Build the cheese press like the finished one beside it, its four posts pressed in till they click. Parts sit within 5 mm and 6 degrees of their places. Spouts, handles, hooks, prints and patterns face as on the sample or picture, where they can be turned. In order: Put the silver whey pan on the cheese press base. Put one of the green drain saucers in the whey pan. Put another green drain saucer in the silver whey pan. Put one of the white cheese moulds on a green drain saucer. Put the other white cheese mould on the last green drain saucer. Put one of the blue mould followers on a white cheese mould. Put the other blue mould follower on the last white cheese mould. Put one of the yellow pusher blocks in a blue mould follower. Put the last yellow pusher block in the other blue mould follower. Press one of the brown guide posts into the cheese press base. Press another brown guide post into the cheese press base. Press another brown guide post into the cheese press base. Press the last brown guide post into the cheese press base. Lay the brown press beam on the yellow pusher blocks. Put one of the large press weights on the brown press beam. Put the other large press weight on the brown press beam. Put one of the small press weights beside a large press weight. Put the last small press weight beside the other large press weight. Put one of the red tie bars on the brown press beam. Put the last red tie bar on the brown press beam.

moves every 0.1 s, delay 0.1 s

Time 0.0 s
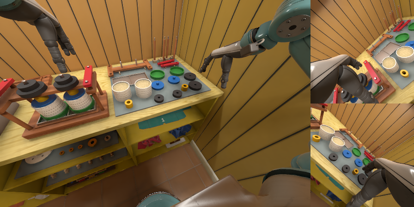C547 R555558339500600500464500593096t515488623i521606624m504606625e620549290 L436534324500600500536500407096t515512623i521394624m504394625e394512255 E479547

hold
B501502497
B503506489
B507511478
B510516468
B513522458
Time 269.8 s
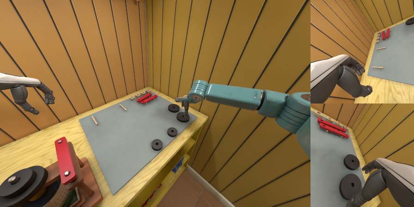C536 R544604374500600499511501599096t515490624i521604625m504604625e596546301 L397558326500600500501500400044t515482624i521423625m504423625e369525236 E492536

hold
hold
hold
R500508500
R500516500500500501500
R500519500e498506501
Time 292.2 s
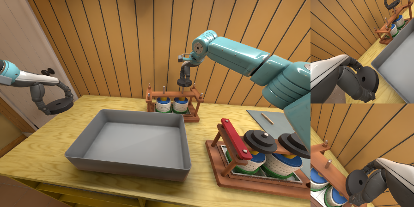C536 R540562388501600500495500600072t515503625i521589626m504591625e583530305 L410558328500600500481500402070t515497624i521410626m504412626e371523241 E492536

R500510500
R500509500
R499504499
hold
R500497499
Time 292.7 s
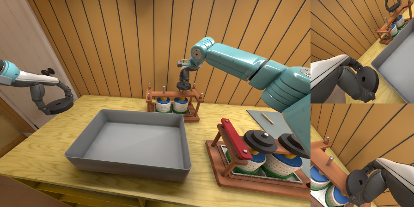C536 R540567388501600500495500600072t515503625i521589626m504591625e584532305 L410558328500600500481500402070t515497624i521410626m504412626e371523241 E492536

hold
R500499499
R500505499
R500513499
R500517499e504506499
R500517499e504506499
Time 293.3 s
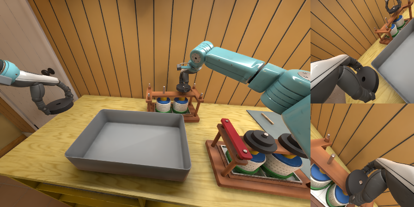C536 R540571388501600500495500600072t515503625i521589626m504591625e584534305 L410558328500600500481500402070t515497624i521410626m504412626e371523242 E492536

R501512499e503504499
R501508499
R500502499
hold
hold
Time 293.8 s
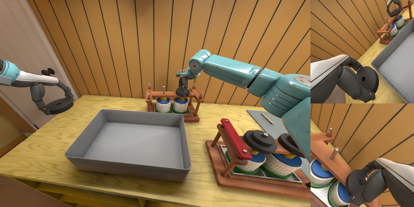C536 R540577388501600500495500600072t515503625i521589626m504591625e585536305 L410558329500600500481500402070t515497624i521410626m504412626e371523242 E492536

hold
R500500499t501521500i499486500m501492499
Rt500507500i500495500m500497500
Rt500499500i500501500m500501500
R500498499t500499500i500501500m500502500
R500491499t500499500i500502500m500502500
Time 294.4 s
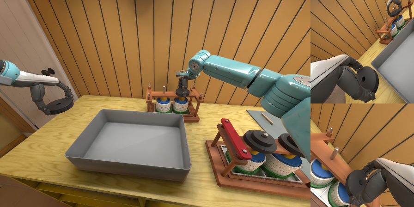C536 R540578388501600501495500600075t515501624i522590626m504591625e585537305 L410558329500600500481500402070t515497624i521410626m504412626e371523242 E492536

R501482499t500499500i500502500m500502500
R503473494500499500500t500495500i500506500m500505500
R505466488500497501500t500503500i500498500m500497500
R509462480500496501500t500505501i499497500m500498500
R512460474500495500500t500514501i499491500m501495500
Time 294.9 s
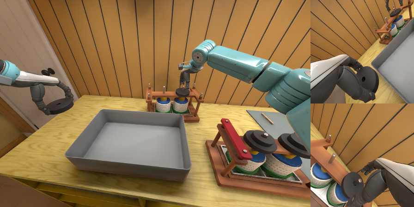C536 R541567386501600501493499600082t515498624i522594626m504595625e587532304 L410558329500600500481500402070t515497624i521410626m504412626e372523242 E492536

R514464468499493500500t500502500i500499500e525484484
R516469464499492500500t500503500i500498500e529486480
R518476459499491500500t500512500i500491500m500494500
R519482456499491501500t500499500i500499500m500499500
R520490456499491501500t500495499i500504500
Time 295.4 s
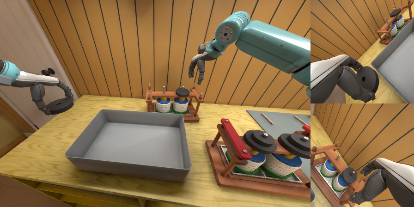C536 R548549369501600501480499598063t515509625i521585626m505589625e601526295 L410558329500600500481500402070t515497624i521410626m504412626e371523242 E492536

R519495458499491500500
R514498466499492500500
R510500476499495500500
R505501488499497500500
R502500496
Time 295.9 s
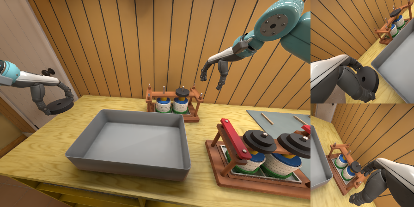C536 R557546350500600501466499594070t515504624i521589626m504589625e615529283 L410558329500600500481500402070t515497624i521410626m504412626e371523242 E492536

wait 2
R500500500
hold
R500501500
R501501500
hold
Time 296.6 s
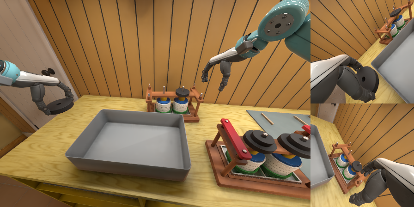C536 R557547349500600500465500594070t515504624i521589626m504589625e616529283 L410559329500600500481500402070t515497624i521410626m504412626e371523242 E492536

hold
R500500500
hold
B500498496
B500493483
B499486466
B498480450
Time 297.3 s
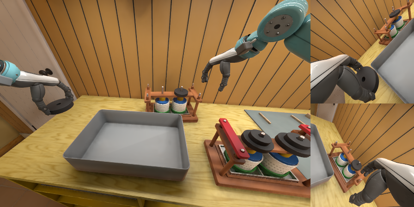C536 R557547349500600500465500594070t515504624i521589626m505589625e617529283 L410559329501600500481500402071t515497624i521410626m504412626e372523242 E492536

B498476440
B498474437
B498475440
B498479449
B499485463
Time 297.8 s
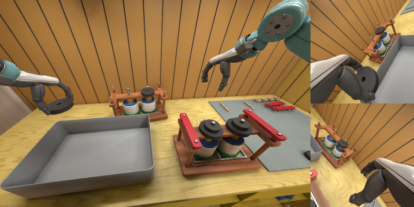C536 R557547349500600500465500594070t515504624i521589626m504589625e616529283 L410558329500600500481500402070t515497624i521410626m504412626e371523242 E492536

B500492480
Lt502472498 B500497490
B502495483
B504488467
B505480450
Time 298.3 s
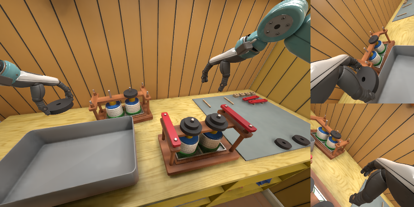C536 R557547349500600500465500594070t515504624i521589626m505589625e617529283 L410559329501600500481500402071t515497624i521410626m504412626e372523242 E492536

B505476440
B505475436
B505477440
B505480448
B504485462
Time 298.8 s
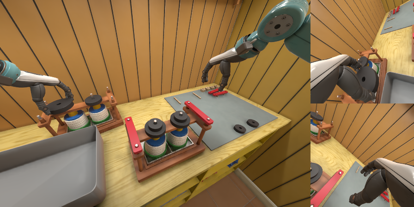C536 R557547349500600500465500594070t515504624i521589626m504589625e616529283 L410558329500600500481500402071t515497624i521410626m504412626e371523242 E492536

B502492479
hold
hold
hold
hold
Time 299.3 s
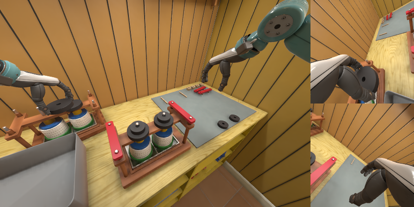C536 R557547349500600500465500594070t515504624i521589626m505589625e616529283 L410559329500600500481500402071t515497624i521410626m504412626e372523242 E492536

hold
hold
hold
L491499502500501500500
L481500505500503501500
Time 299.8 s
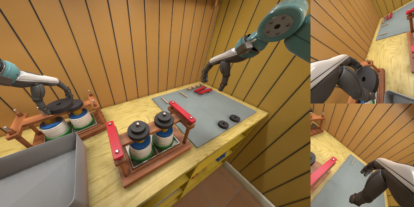C536 R557547349500600500465500594070t515504624i521589626m504589625e616529283 L410559329500600500481500402071t515497624i521410626m504412626e372523242 E492536

L469501509501504501500
L461501511501505501500
L457502512501506501500
L456502512501506501500
L457502512501506501500e502503507
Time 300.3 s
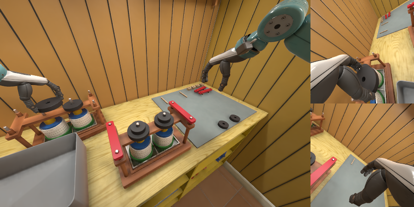C536 R557547349500600500465500594070t515504624i521589626m505589625e616529283 L393560333499600501473500404071t515497624i521410626m504412626e370527242 E492536

L460502511501506502500e504500510
L469501509501505502500e504501512
L478500506e504500509
L490498503
hold
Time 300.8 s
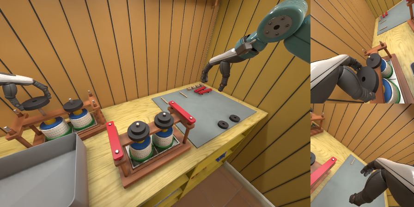C536 R557547349500600500465500594070t515504624i521589626m504589625e616529283 L375562339498600502464501407071t515497624i521410626m504412626e372528247 E492536

L501496500500501500500
hold
hold
hold
hold
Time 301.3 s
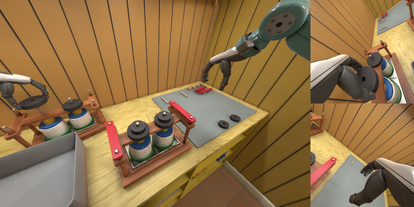C536 R557546348500600500465500594070t515504624i521589626m504589625e616529283 L374561339498600502464501407071t515497624i521410626m504412626e372527247 E492536

L500503499
L499508499
L499511499
L500509499
L501504499
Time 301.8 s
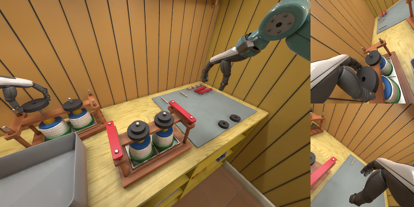C536 R557546348500600500465500594070t515504624i521589626m504589625e616529283 L373566339498600502464501407071t515497624i521410626m504412626e372529246 E492536

hold
hold
L500506500
L500514500
L500518500
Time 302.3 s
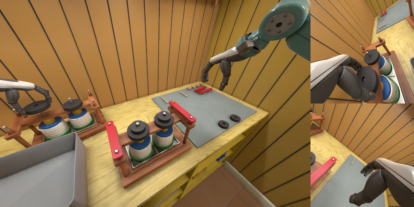C536 R557546348500600500465500594070t515504624i521589626m504589625e616529283 L373569339498600502464501407071t515497624i521410626m504412626e371530246 E492536

L501516500
L501513499
L500509499
hold
L500499500
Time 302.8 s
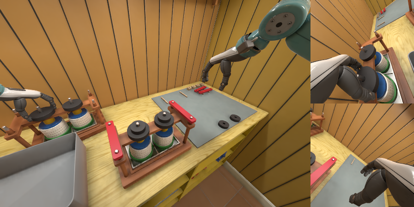C536 R557546348500600500465500594070t515504624i521589626m504589625e616529283 L373577338498600502464501407071t515497624i521410626m504412626e370533245 E492536

hold
hold
R507508501500499500500 L501500500t500486500i500508500m500505499
R514518502500497500500 L501501500t500501500i500501500m500501500
R521529504500495500500 Li500499500m500499500
R526536505500494500500 Lt500501500i500498500m500498500
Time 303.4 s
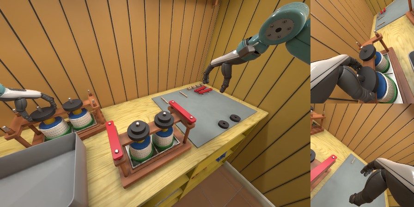C536 R560550349500600500464500593070t515504624i521589626m504589625e618531281 L373577339498600502464501407072t515498624i521409626m504412626e370533246 E492536

R529539506500494500500e515514481 Lt500501500i500498500m500497500
R530540506500494500500 L500499499t500502500i500497500m500497500
R530540506500494500500 L500490499t500507500i500491500m500491500
R530541507500494500500 L501482498t500508500i500493500m500490500
R530541507500494500500 L512475491t500505500i500496500
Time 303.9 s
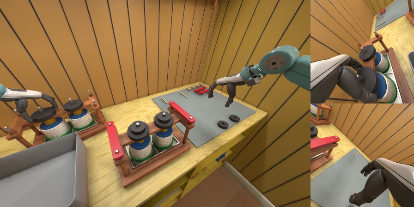C536 R575571352500600500453500588070t515504624i521589626m505589625e624540273 L373577339498600502464501407083t515503624i521403626m504406626e370533246 E492536

R530541506500494500500 L524474482500499500500
R530539505501493500500 L534476473
R530539506501493500500 L539480469
R529539506500494500500 L542482467499499499500
R527537506500495500500 L543483466
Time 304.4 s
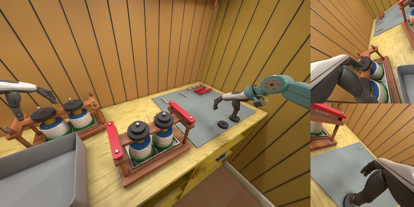C536 R591593356500600500443500582070t515504624i521589626m505589625e627546269 L387564329497600502465501406094t515508624i521399626m504399626e368531237 E492536

R521529505500496500500 L543482466499499499500e498496484
R515520503500497499500 L543482467e499493487
R507510501500498499500 L543482467499499498500
L542482467
L542483467
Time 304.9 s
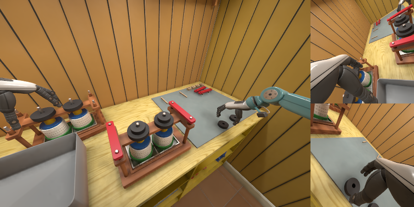C536 R601606358500600500438500578070t515504624i521589626m504589625e626550271 L410555311498600502467501406094t515508624i521399626m504399626e366529228 E492536

R500500501 L540484469499499499500
L532487475
L523491483
L512495491
hold
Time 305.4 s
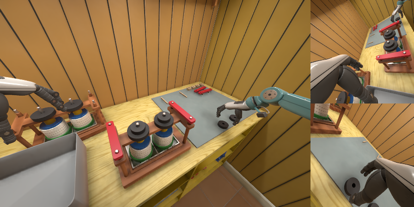C536 R601606358500600500437500578070t515504624i521589626m504589625e626550271 L428547296499600501468501405094t515508624i521399626m504399626e368524229 E492536

hold
hold
hold
hold
L500500501
hold
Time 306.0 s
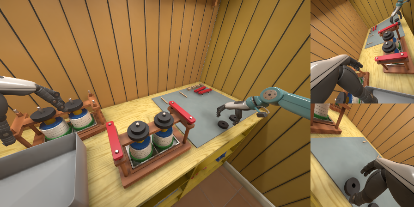C536 R601606358500600500437500578070t515504624i521589626m504589625e626550271 L429547296500600501468501405094t515508624i521399626m504399626e368524229 E492536

hold
hold
R500508499
R499516499
R499519500
R499517501t500503500i500499500m500497500
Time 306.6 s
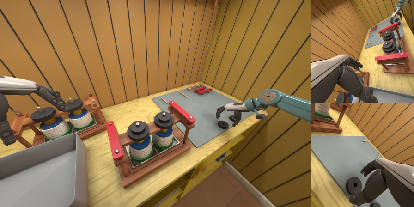C536 R600609358500600500437500578070t515504624i521589626m504589625e626551271 L429547296500600501468501405094t515508624i521399626m504399626e368524229 E492536

R500514500t500506500i500497500m500495500
R500512500
Rt500505500i500497500m500495500
R499502500t500505500i500497500m500495500
Ri500497500m500495500
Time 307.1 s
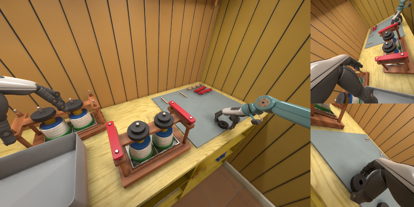C536 R600616358500600500437500578060t515510624i521586626m505584625e625553272 L429547296500600501468501405094t515508624i521399626m504399626e368524229 E492536

Rt500504500i500497500m500495500
Rt500504500i500496500m500495500
Rt500499500m500498500
Ri500496500m499500500
Ri500495500
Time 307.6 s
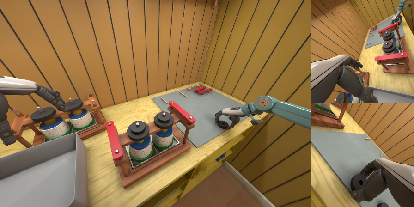C536 R600616358500600500437500578051t515513624i521581626m505578626e625553272 L429547296500600501468501405094t515508624i521399626m504399626e368524229 E492536

Ri500495500
Ri500494500
Rt500504500i500497499m500498499
Rt501512499i500494499m501496499
Rt501519498i500490498m501494499
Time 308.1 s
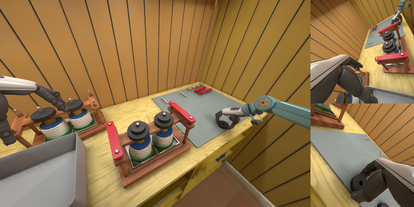C536 R600616358500600500437500578050t515512624i521575626m504578625e625553272 L429547296500600501468501405094t515508624i521399626m504399626e368524229 E492536

Rt501519497i500488498m500494499
R500500500t501519497i499486498m500493499
Rt501519497i499486497m500492498
R500497500e501495499
R500491500
